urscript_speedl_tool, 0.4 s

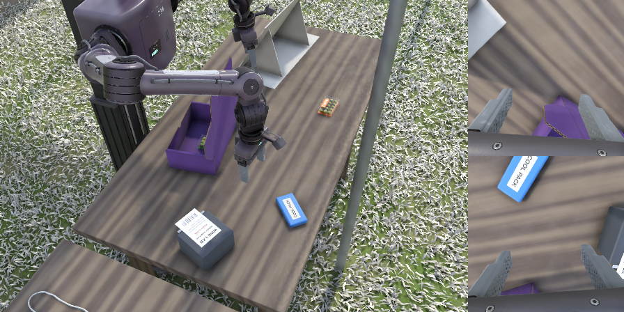R -1 970 861, 0 100 0, -52 0 -86, 82. L 6 908 1311, 11 99 -1, 20 -4 -98, 79. Base. Camera 1156, -4 73 68, 100 6 0

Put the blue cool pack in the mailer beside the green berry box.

speedl(in_tool([0.094, -0.047, 0.061, 0.00, -0.02, 0.69]), a=5) # right
rq_move(65) # right
speedl(in_tool([0.182, 0.049, 0.112, 0.06, -0.06, -0.63]), a=5) # left
rq_move(73) # left
set_base([0.000, 0.000, 0.000])
